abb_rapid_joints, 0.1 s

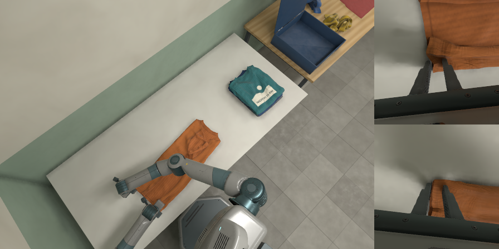R joints 62 -9 -86 55 60 -86 66, 609 119 815, 0 -11 -99, -1 -99 11, 29. L joints 49 38 -88 123 51 -81 84, 400 118 815, 0 -11 -99, -1 -99 11, 29. Torso joints 824. Base. Camera 247 6 2425, 23 -26 -94, -76 -65 -1
T_ROB_R: MoveAbsJ [61.9,-9.0,-86.4,54.7,59.7,-86.3,66.3], vmax, fine, tool0;
T_ROB_R: g_MoveTo 28.7;
T_ROB_L: MoveAbsJ [49.1,38.1,-87.8,122.8,51.0,-81.5,84.4], vmax, fine, tool0;
T_ROB_L: g_MoveTo 28.6;
Set_torso [824.2];
Set_base [0.0,0.0,0.0];

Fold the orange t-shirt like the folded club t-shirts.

T_ROB_R: MoveAbsJ [61.9,-9.5,-86.7,53.4,59.7,-86.9,65.7], vmax, fine, tool0;
T_ROB_R: g_MoveTo 22.7;
T_ROB_L: MoveAbsJ [48.9,38.1,-87.7,122.8,50.9,-81.0,84.3], vmax, fine, tool0;
T_ROB_L: g_MoveTo 24.6;
